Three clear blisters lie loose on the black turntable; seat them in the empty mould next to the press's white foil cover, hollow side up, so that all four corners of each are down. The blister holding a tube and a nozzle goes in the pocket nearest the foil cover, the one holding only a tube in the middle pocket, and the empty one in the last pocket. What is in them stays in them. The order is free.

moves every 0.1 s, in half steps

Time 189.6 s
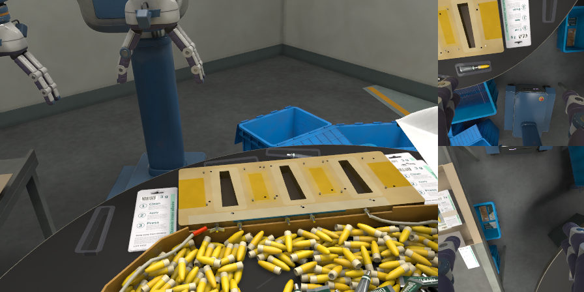C530 R393575433499600500600501491126t500425646i512574647m488574647e388486513 L470564423500600500400500507126t500575645i512426647m488426647e476481505

R501498507 L501498507
R506496505 L508506501
L520524500500496500500
L539556500499492502500
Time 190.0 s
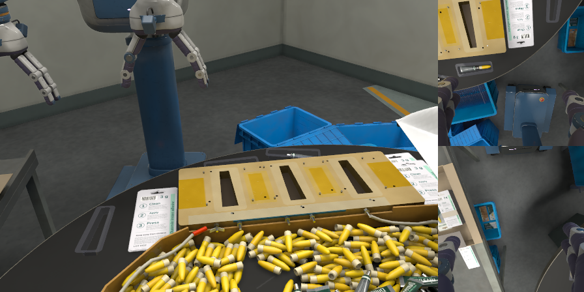C530 R394575433499600500600501492126t500425646i512574647m488574647e388486513 L473567422500600500400500506126t500575645i512426647m488426647e478483504

L564588500499490502500
L579610505498488499500
L586622512498486499500
L585622521498484499500
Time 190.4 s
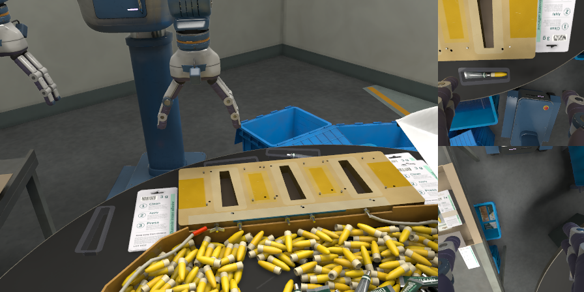C530 R394575433499600500600501492126t500425646i512574647m488574647e388486513 L489591422499600500400499497126t500575645i512426647m488426647e487491499

L582616528499486497500
L567592528499490497500
L547562523499492497500
L526532516
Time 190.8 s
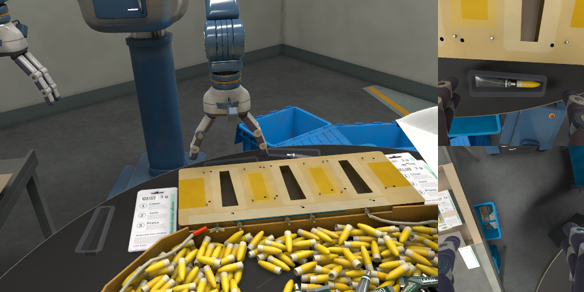C530 R394575433499600500600501492126t500425646i512574647m488574647e388486513 L501609426500600500401500489126t500575645i512426647m488426647e497500496

L510512511
hold
hold
hold
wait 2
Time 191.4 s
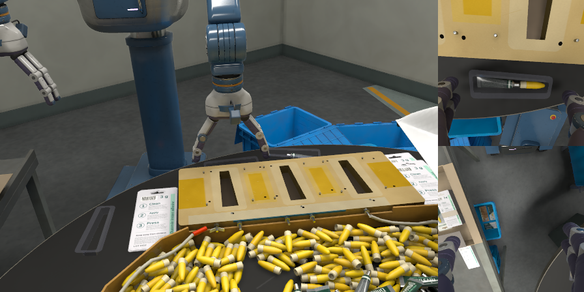C530 R394575433499600500600501492126t500425646i512574647m488574647e388486513 L502610427500600500401500489126t500575645i512426647m488426647e497501496

L501494507
hold
hold
hold
L503500503
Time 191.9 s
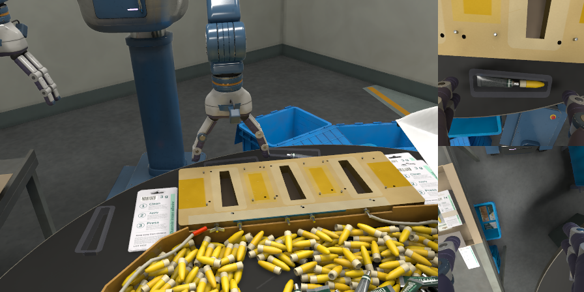C530 R394575433499600500600501492126t500425646i512574647m488574647e388486513 L502609427500600500401500489126t500575645i512426647m488426647e497501496

L503502503
L504508502
L504514502
L503520503
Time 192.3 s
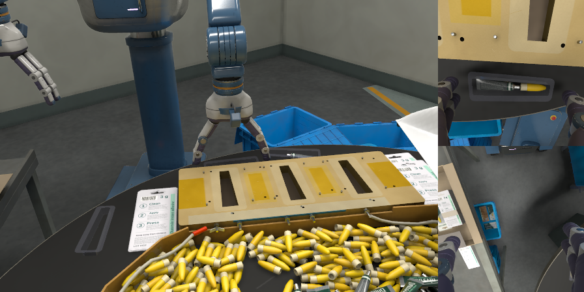C530 R394575433499600500600501492126t500425646i512574647m488574647e388486513 L502611426500600500401500489126t500575645i512426647m488426647e497503495

L503520503t500495500i500506500m500506500
L502516505t500488500i500512500m500512500
L502508505t500488500i500512500m500512500
L502502505t500490500i500509500m500509500
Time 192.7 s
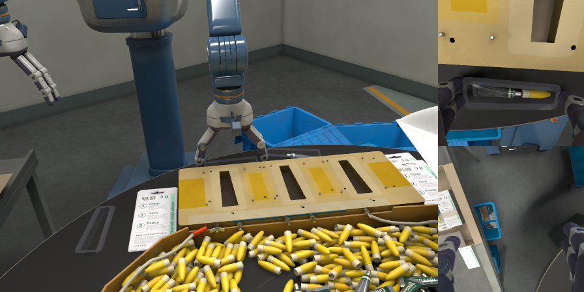C530 R394575433499600500600501492126t500425646i512574647m488574647e388486513 L502615426500600500401500489116t500568645i512435646m488435646e497505494

Lt500500502i500500501m500500501
Lt500497503i500502502m500502502
Lt500496503
Lt500493501i500506501m500505501
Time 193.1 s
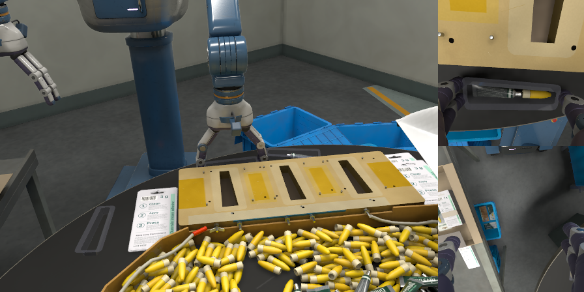C530 R394575433499600500600501492126t500425646i512574647m488574647e388486513 L502615426500600500401500489117t500568647i512434647m488434647e497506494

hold
L501490507
L501482507
L502478505
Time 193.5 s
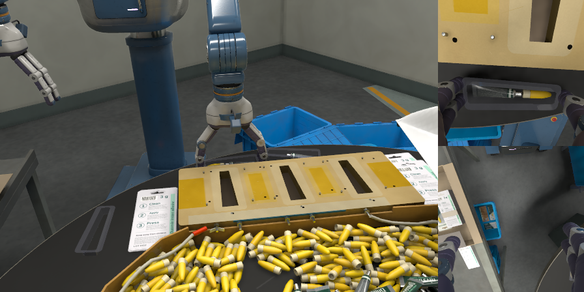C530 R394575433499600500600501492126t500425646i512574647m488574647e388486513 L502613426500600500401500489116t500568646i512435647m488435647e497504494

L502480505
L502486505
hold
hold
hold
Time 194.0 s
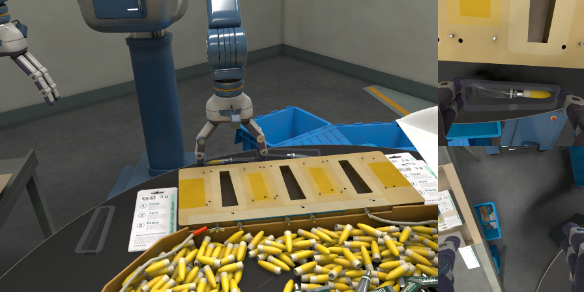C530 R394575433499600500600501492126t500425646i512574647m488574647e388486513 L502612426500600500401500489115t500568646i512436647m488435647e497503495

L499496513500508500500
L494496517500518500500
L488496523500532500500
L486498527500540500500
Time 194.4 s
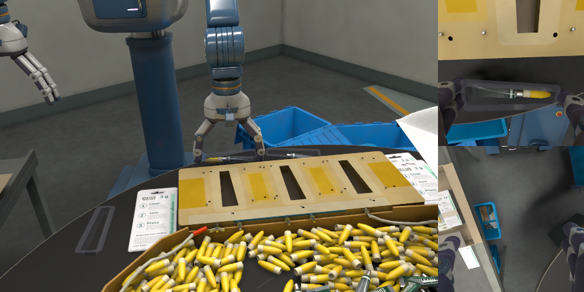C530 R394575433499600500600501492126t500425646i512574647m488574647e388486513 L500611428500600500400500502115t500568646i512436647m488435647e497501496

L486502527500538500500
L488506523500532500500
L493512516500520500500
L498514510500510500500
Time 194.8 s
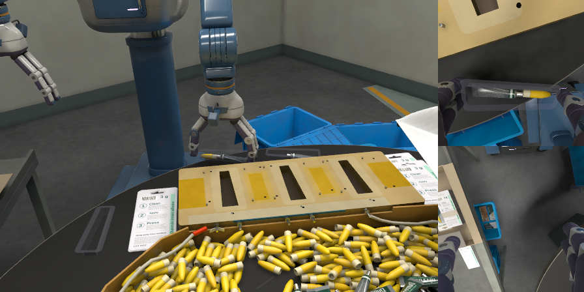C530 R394575433499600500600501492126t500425646i512574647m488574647e388486513 L497613432500600500403500525115t500568646i512436647m488435647e496499496

L501512507
L502508505t500495501i500503500
Lt500498500i500501500m500501500
Lt500501500i500499500m500499500
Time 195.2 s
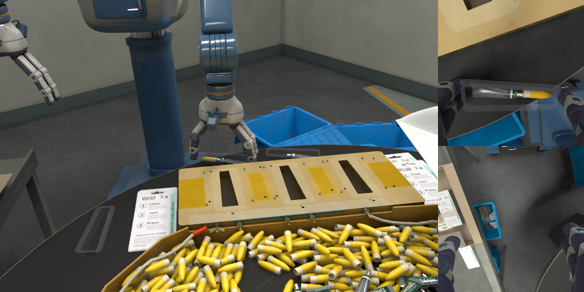C530 R394575433499600500600501492126t500425646i512574647m488574647e388486513 L497615432499600500404499527116t500568645i512435646m488435647e496500496

Lt500503500i500497500m500497500
Lt500505500i500495500m500495500
Lt500506500i500492500m500493500
Lt500504500
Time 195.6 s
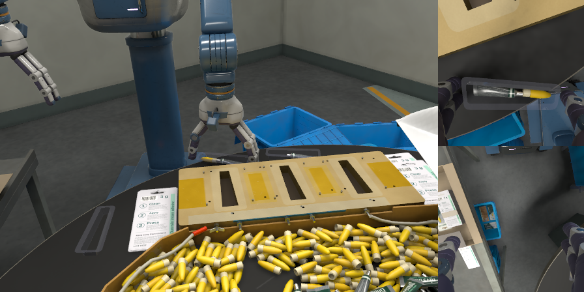C530 R394575433499600500600501492126t500425646i512574647m488574647e388486513 L497615432499600500404499527126t500575645i512427646m488428647e496500496

hold
hold
hold
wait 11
L503490503
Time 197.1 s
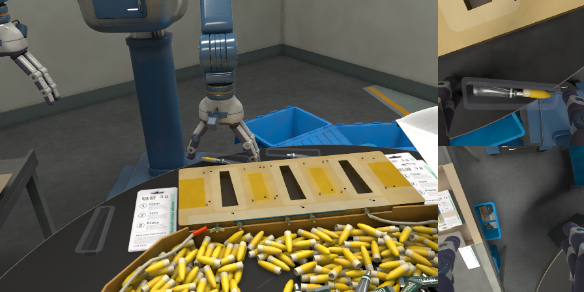C530 R394575433499600500600501492126t500425646i512574647m488574647e388486513 L497615432499600500404499527126t500575645i512426646m488426647e496500496

L503482503
L502472505
L502464505
L501450494494500499500
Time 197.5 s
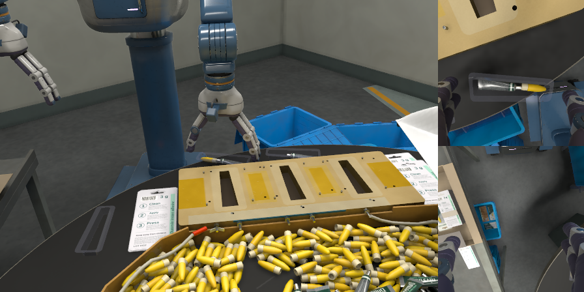C530 R394575433499600500600501492126t500425646i512574647m488574647e388486513 L497609432499600499404500527126t500575645i512426646m488426647e496497497

L501430478489500500500
L499404467485498500500
L499390462480498500500
L499398467480500500500
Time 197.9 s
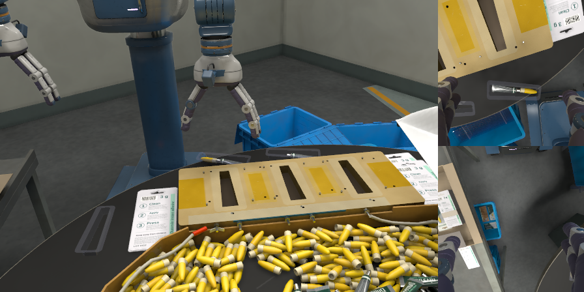C530 R394575433499600500600501492126t500425646i512574647m488574647e388486513 L497590423499599487403503526126t500575645i512426646m488426647e496487503

L500424480487500501500
L501458492493500501500
L503484499
hold
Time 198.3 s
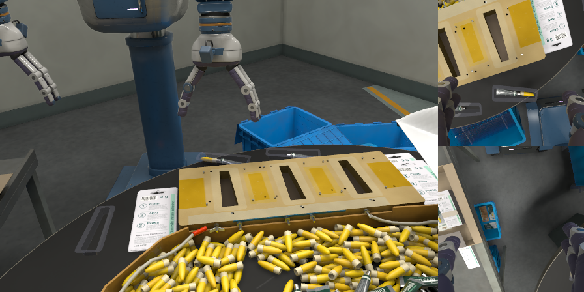C530 R394575433499600500600501492126t500425646i512574647m488574647e388486513 L497582421498598483404503526126t500575645i512426646m488426647e497483506

hold
hold
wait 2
L503498508
hold
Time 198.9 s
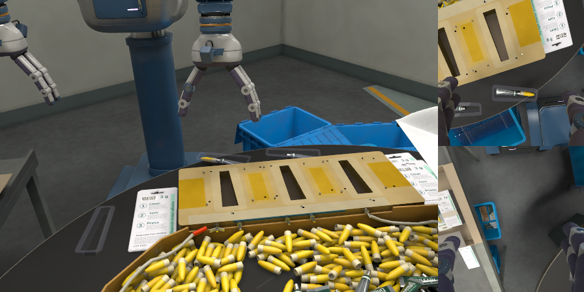C530 R394575433499600500600501492126t500425646i512574647m488574647e388486513 L497583421498598483404503526126t500575645i512426646m488426647e497483506

L502498505
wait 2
L500498504
L496502500497498501500
L487508494492496503500
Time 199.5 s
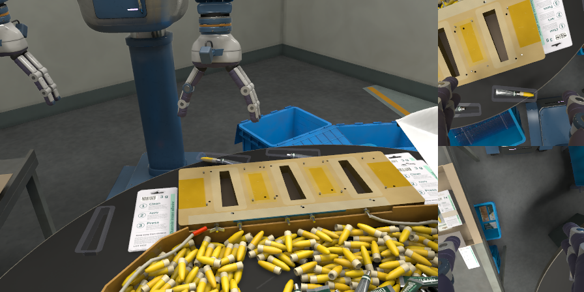C530 R394575433499600500600501492126t500425646i512574647m488574647e388486513 L496583421498598482403503526126t500575645i512426646m488426647e497483506

L475514487489494506500
L464520477483490508500
L454528471480486511500
L448532466475482513500
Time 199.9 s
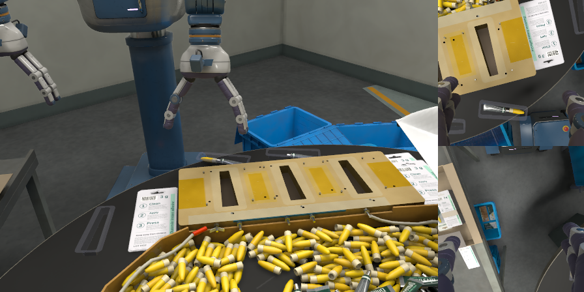C530 R394575433499600500600501492126t500425646i512574647m488574647e388486513 L489588415494596472402500519126t500575645i512426646m488426647e493485504

L443534461472478514500
L441538460467474514500
L445538462465470515500
L451538472464466517500
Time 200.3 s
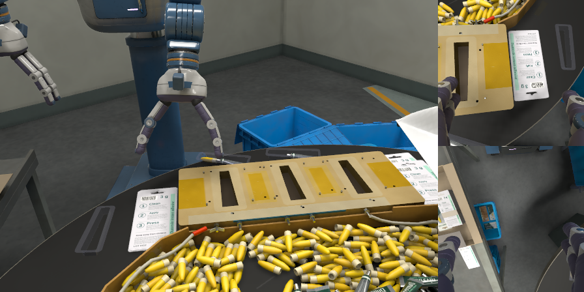C530 R394575433499600500600501492126t500425646i512574647m488574647e388486513 L477595406493587451400492502126t500575645i512426646m488426647e484489500

L465542484461462513500
L474538484458458510500
L486530487456462505500
L508522497457468489500
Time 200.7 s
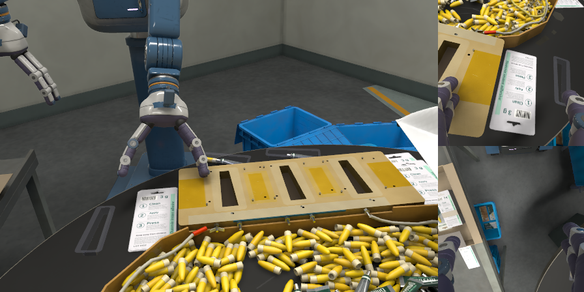C530 R394575433499600500600501492126t500425646i512574647m488574647e388486513 L471601400504568427404483478126t500575645i512426646m488425646e473496497

L531520505460470471500
L555512509468470455500
L572492515476462450500
L576470525484450458500m500499500
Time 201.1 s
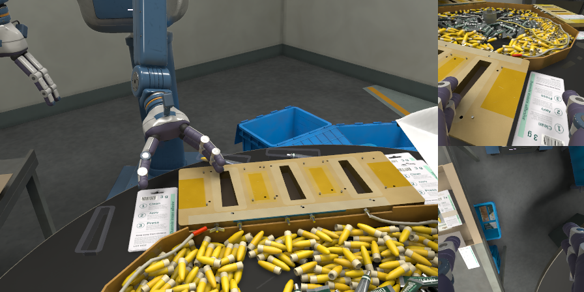C530 R394575432499600500600501492126t500425646i512574647m488574647e388486513 L481602400538543418409502459126t500575645i512426646m488427647e464506494

L570462536487442475500
L558466541487442490500
L549474546488442497500
L538482552493444501500
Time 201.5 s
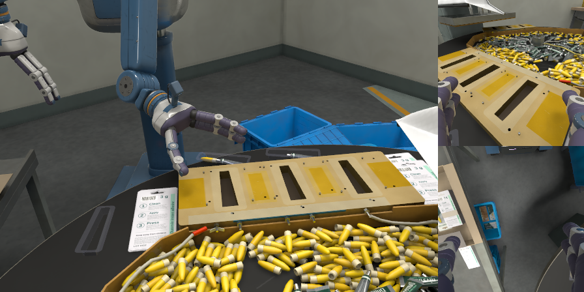C530 R394575433499600500600501492126t500425646i512574647m488574647e388486513 L494595408572530437433506426126t500575645i512426646m488426647e460510494

L526490555497450503500
L515494555498456504500
L508498552500462504500
L503500543502470505500
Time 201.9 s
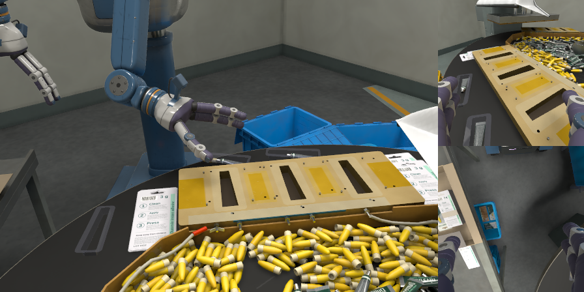C530 R394575433499600500600501492126t500425646i512574647m488574647e388486513 L499595419587531463459504409126t500575645i512426646m488426647e458511494

L501502533502478505500
L500500524503484503500
L499498517
hold
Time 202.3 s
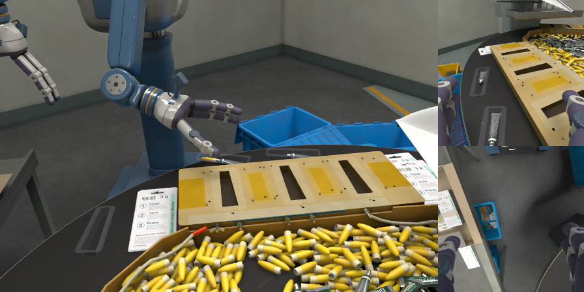C530 R394575433499600500600501492126t500425646i512574647m488574647e388486513 L499595424590534474471505405126t500575645i512426646m488426647e457512494

hold
hold
hold
L498478495496500500500t500498500i500503500m500503500
L498456486491500500500t500487500i500513500m500512500
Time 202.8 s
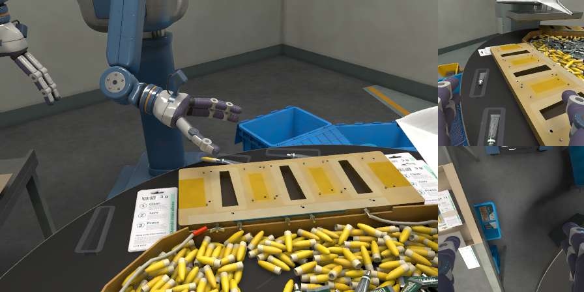C530 R394575433499600500600501492126t500425646i512574647m488574647e388486513 L499593423590534473471503404126t500574645i512428647m488428647e457511495

L496434479487500501500
L496430479486500502500t500489500i500511500m500510499
L496444485488502501500t500493500i500512500m500510500
L495476496t500495500i500512500m500511500
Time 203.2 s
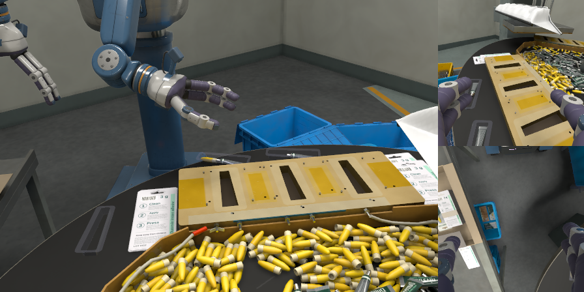C530 R394575433499600500600501492126t500425646i512574647m488574647e388486513 L498581418590532470470495405098t500559646i512445647m488443647e457504497

L497502503501502498500t500495500i500512500m500511500
L496518509504500500500t500494499i500512496m500511499
L496526514504500500500t500493500i500512492m500511495
L497530516504502500500t500492500i500513485m500512489
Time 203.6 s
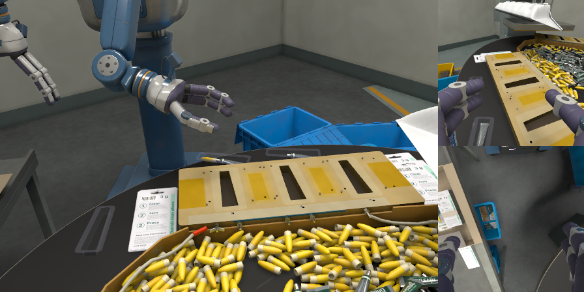C530 R394575433499600500600501492126t500425646i512574647m488574647e388486513 L497585419590532471470497404075t500552646i512461641m488458644e456506496

L497550525510502498500t500491498i500505493m500512485
L498570534516502498500t500491494i500504493m500504493
L498586543518500499500t500491491m500503495
L500592548520500500500t500491489
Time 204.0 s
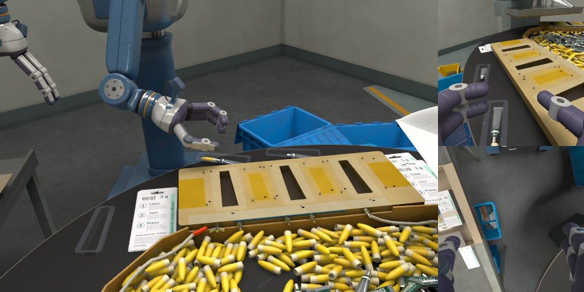C530 R394575433499600500600501492126t500425646i512574647m488574647e388486513 L497601426590534474470508405055t500539638i512468632m488467632e456514494

L500576544515500500500t500495494
L500552535511502500500t500497495m500500499
L499526522506502501500t500498496
Lt500498501i500502499m500502499
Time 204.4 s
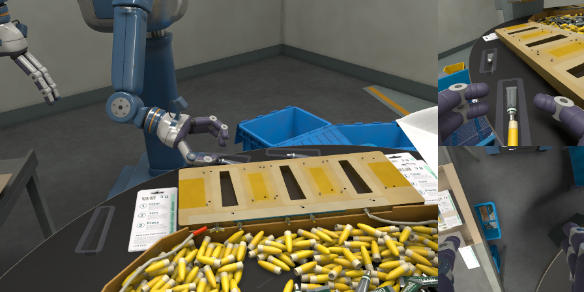C530 R394575433499600500600501492126t500425646i512574647m488574647e388486513 L497611431590536476469515406049t500534631i512468631m488468631e455521493

Lt500501502i500500499m500500499
Lt500499500
Lt500499497m500499501
L500496504500500500500i500499501m500499501
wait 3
L498502504
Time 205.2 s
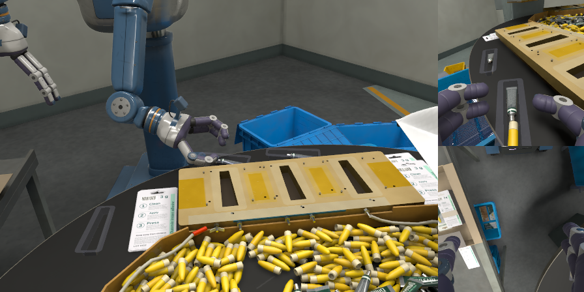C530 R394575433499600500600501492126t500425646i512574647m488574647e388486513 L497610431590536476469515406049t500533630i512467631m488468631e456521493

L500510504
L500518504
L502522505t500495499i500506499m500506499
L499522506t500489499i500512499m500512499
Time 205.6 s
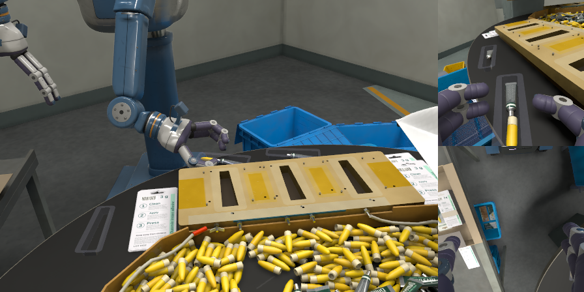C530 R394575433499600500600501492126t500425646i512574647m488574647e388486513 L497614432590536477469516406046t500532630i512469631m488469631e456524493

L500516504m500512500
L500508504503502499500t500488500i500512500m500512500
L500500504507502499500t500501500i500500499m500501499
L498496504507502499500t500501499i500500499m500500498
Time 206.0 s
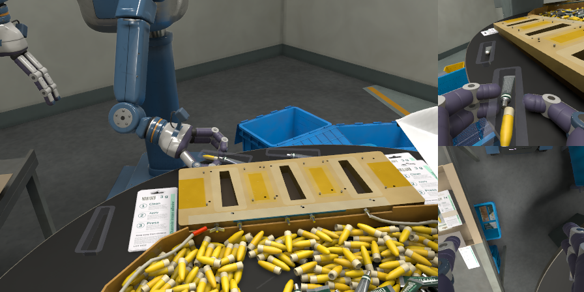C530 R394575433499600500600501492126t500425646i512574647m488574647e388486513 L497617432590536477469518407024t500522630i512481630m488480631e456527492

L498496504505502498500t500499498i500502499m500502498
L500498504507504499500t500498499i500502500m500502500
L500498504507504499500
L500498504507502499500t500499500i500501500m500502500
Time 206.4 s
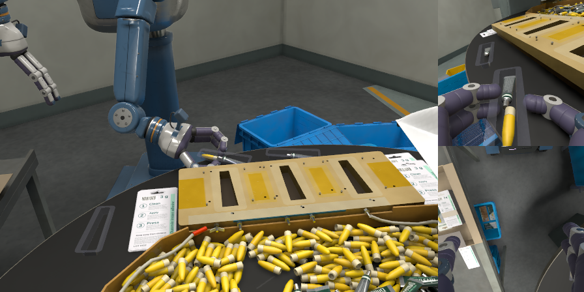C530 R394575433499600500600501492126t500425646i512574647m488574647e388486513 L497617431590536477467523408024t500522629i512481630m488480630e456527492

L498498504508502497500t500498500
L500498504512504497500i500502500
L500500504512504497500t500497499m500503499
Lt500496498i500503499m500503499
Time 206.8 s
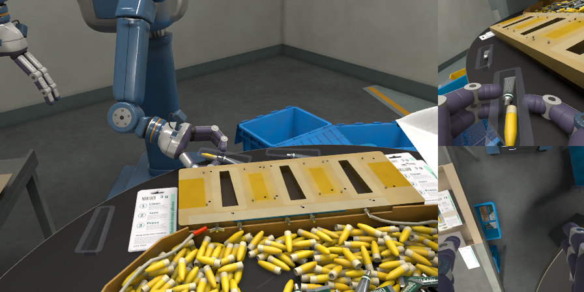C530 R394575433499600500600501492126t500425646i512574647m488574647e388486513 L497616431591536478466529411022t500521629i512483630m488482630e456527492

L499502508504502500500t500495498i500503499m500503499
L500502509m500503500
Li500502500
Lt500496500i500502500m500503500
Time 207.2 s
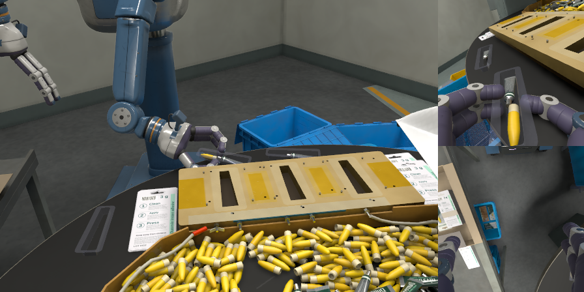C530 R394575433499600500600501492126t500425646i512574647m488574647e388486513 L497616431591536477466530411016t500518628i512486629m488485629e456527492

L501498507i500502500
L501488507t500496499i500502500m500503499
L501474507t500496499i500502500m500505498
L500458504m500505498
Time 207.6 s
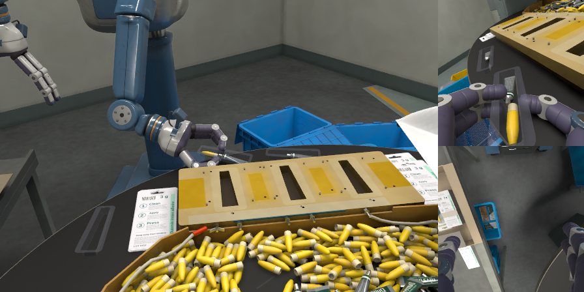C530 R394575433499600500600501492126t500425646i512574647m488574647e388486513 L498614431591536478466531411014t500517628i512488629m488484630e456524493

L498450504t500498500i500500501m500504499
L498448504t500499500i500499501m500503499
L498456504
L498468504t500498499i500500501m500504498
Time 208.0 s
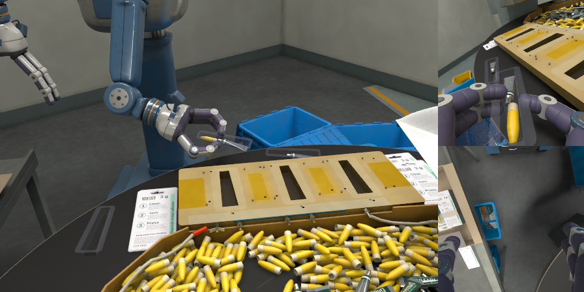C530 R394575433499600500600501492126t500425646i512574647m488574647e388486513 L497604431591536477465531412014t500517629i512488630m488485631e455516494

L499478502i500501500
hold
Lt500497499
L500498504
hold
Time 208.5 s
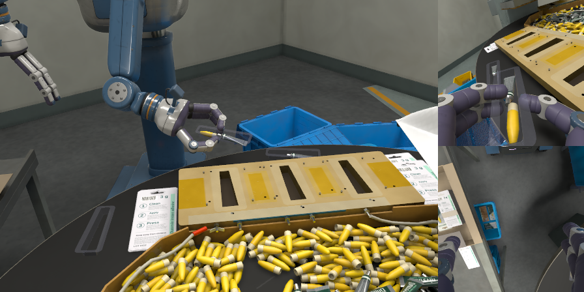C530 R394575433499600500600501492126t500425646i512574647m488574647e388486513 L497602431591536478466531411013t500517629i512488630m488484631e455514495

hold
L503498503500502500500
L506498501500504500500
L512496499499508502500
